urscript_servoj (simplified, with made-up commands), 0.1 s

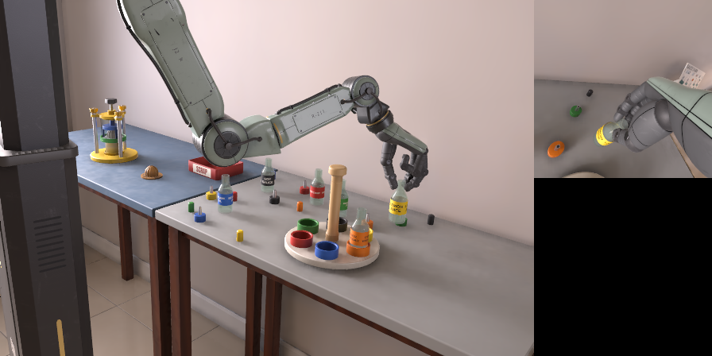R joints 13 20 92 -12 -75 18, 694 -165 155, 3 -2 -100, 85 -53 3, 11, tips 20 40 148, 32 70 150, 8 70 150, -14 52 67. Torso joints 744. Base. Camera -277 -937 561, 56 77 -32, 82 -58 4
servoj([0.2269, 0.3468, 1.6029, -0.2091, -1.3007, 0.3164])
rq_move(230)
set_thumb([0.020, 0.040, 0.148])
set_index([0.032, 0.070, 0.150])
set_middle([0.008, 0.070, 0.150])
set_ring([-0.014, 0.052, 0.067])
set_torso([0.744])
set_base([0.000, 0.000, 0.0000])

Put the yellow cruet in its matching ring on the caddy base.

servoj([0.1610, 0.2433, 1.7769, -0.3781, -1.4489, 0.5637])
rq_move(255)
set_thumb([0.022, 0.061, 0.140])
set_index([0.029, 0.059, 0.146])
set_middle([0.007, 0.058, 0.144])
set_ring([-0.014, 0.051, 0.068])
set_base([0.000, 0.000, 0.0004])
